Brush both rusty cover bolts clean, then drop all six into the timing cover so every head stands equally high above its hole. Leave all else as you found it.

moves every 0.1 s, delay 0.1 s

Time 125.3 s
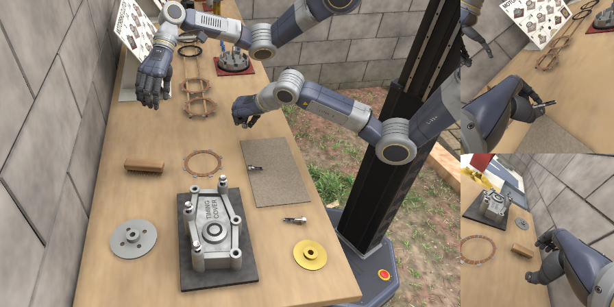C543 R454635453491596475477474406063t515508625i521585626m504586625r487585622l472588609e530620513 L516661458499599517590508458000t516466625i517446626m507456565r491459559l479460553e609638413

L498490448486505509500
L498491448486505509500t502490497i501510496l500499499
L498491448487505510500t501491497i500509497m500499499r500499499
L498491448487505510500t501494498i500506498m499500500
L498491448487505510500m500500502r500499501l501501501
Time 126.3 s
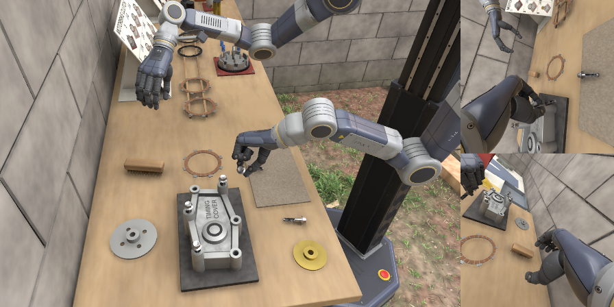C543 R454635453491596475477474406063t515508625i521585626m504586625r487585622l472588609e530620513 L512651399463588471576511436001t516467624i516446626m506455566r490458558l479459553e617643400

L498492447486505510500
L498492447486505510500
L498492447487505509500e496499495
L498492448487505510500
L498495451487505510500
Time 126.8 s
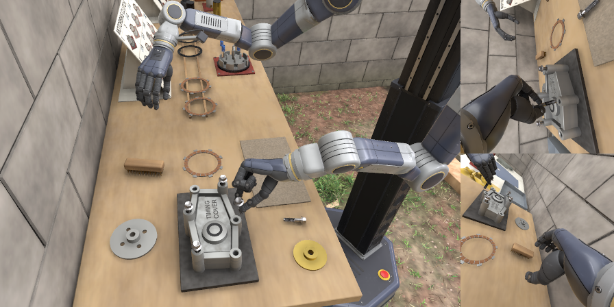C543 R454635453491596475477474406063t515508625i521585626m504586625r487585622l472588609e530620513 L509645366443568455566506426001t516466624i516446626m506455567r490458559l479459553e617643395

L499499455488504508500
L500507473492502505500
L501513491
L501510500499500501500
hold
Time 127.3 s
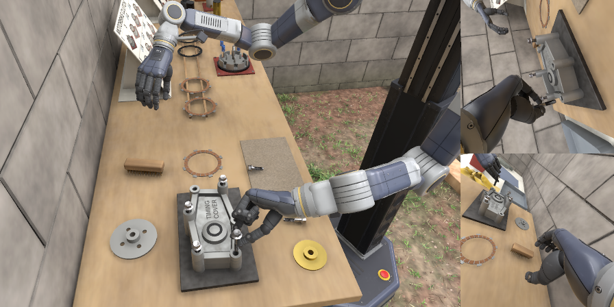C543 R454635453491596475477474406063t515508625i521585626m504586625r487585622l472588609e530620513 L508648350434555449563502422001t516467624i516446626m506455567r490458559l479459553e617643393

hold
hold
L501502501500501499500
L501504502
L501505501
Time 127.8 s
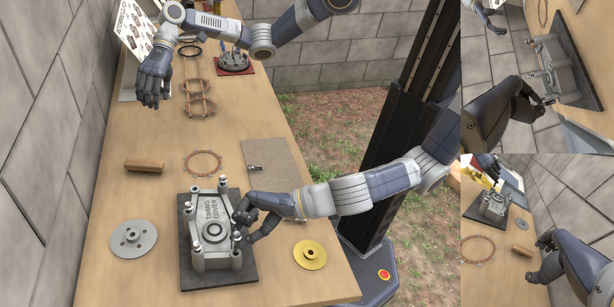C543 R454635453491596475477474406063t515508625i521585626m504586625r487585622l472588609e530620513 L508649350434555449562501422001t516467624i516446626m506455567r490458559l479459553e617643393

L501504501
L501504500
L501505500
L502509500
L502513500
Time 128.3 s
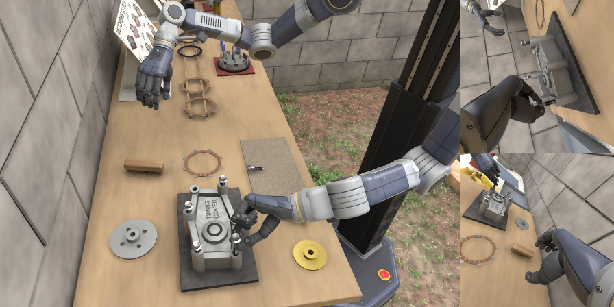C543 R454635453491596475477474406063t515508625i521585626m504586625r487585622l472588609e530620513 L508652351434555449562501421001t516467624i516446626m506455567r490458559l479459553e618643393

L502514500
L502513499
hold
L501501500
hold
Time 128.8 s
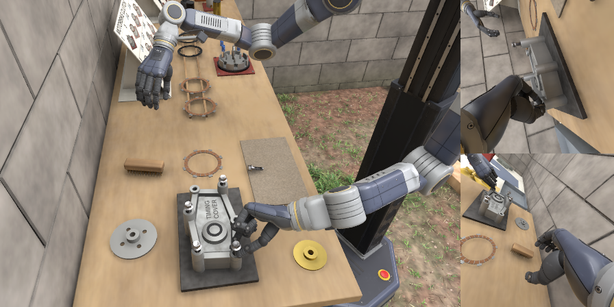C543 R454635453491596475477474406063t515508625i521585626m504586625r487585622l472588609e530620513 L508658351434555449562501421001t516467624i516446626m506455567r490458559l479459553e620643394

hold
hold
Rt500498500i499503500m500495499r500499500
Rt500492500i497510500m500479490r500484496l501492501
Rt500485500i495516499m501465472r502462478l504469496
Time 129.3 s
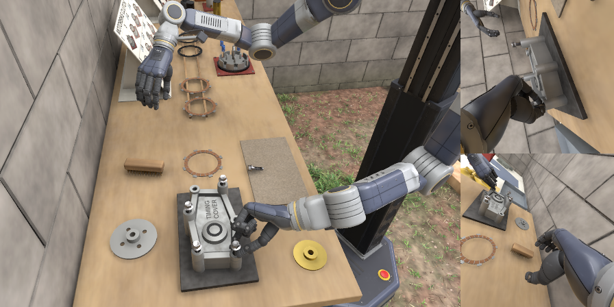C543 R454635453491596475477474406063t515506625i520589626m504579623r487582621l472587609e530620513 L508658351434555449562501421001t516467624i516446626m506455567r490458559l479459553e620643394

Rt500483498i495515498m502466457r502459458l507451474
Rt501487498i497511498m503479465r502472455l505460455
Rt500494498m502493479r501490470l502481458
Rm500498493l500500475
Rm500500494l501501494
